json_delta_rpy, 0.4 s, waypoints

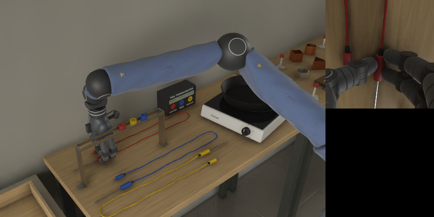R 882 99 882, -1 0 -100, -96 28 1, 6, tips 0 -15 175, 15 14 177, -15 14 177. Base. Camera 127 800 1727, 48 -69 -54, -83 -56 -1

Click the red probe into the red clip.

{"arm": {"position": {"x": 16.8, "y": -9.1, "z": 38.6}, "rotation": {"roll": -0.6, "pitch": -6.3, "yaw": 7.4}, "grip": 0.00, "thumb": {"thumb_x": 0.0, "thumb_y": 25.5, "thumb_z": -13.0}, "index": {"index_x": 0.0, "index_y": -21.5, "index_z": -9.5}, "middle": {"middle_x": 0.0, "middle_y": -21.5, "middle_z": -9.5}}, "base": {"forward": 0.0, "left": -0.2, "turn_left": 0.0}}
